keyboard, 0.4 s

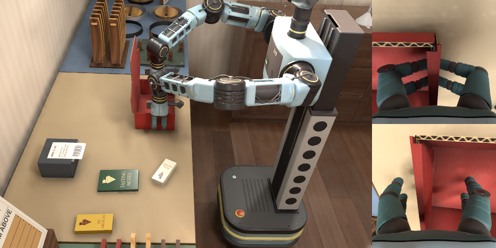R -75 949 1302, -1 100 9, 7 9 -99, 112, tips 19 -66 131, 19 66 131, -19 66 131, -19 -66 131. L -55 963 1083, 0 100 0, 1 0 -100, 4, tips 19 10 108, 19 -11 108, -19 -10 108, -19 10 108. Base. Camera 1803, 3 66 75, 100 -5 0

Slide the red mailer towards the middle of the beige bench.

L> z4 thumb 0 8 4 index 0 -10 5 middle 0 -11 6 ring 0 11 6
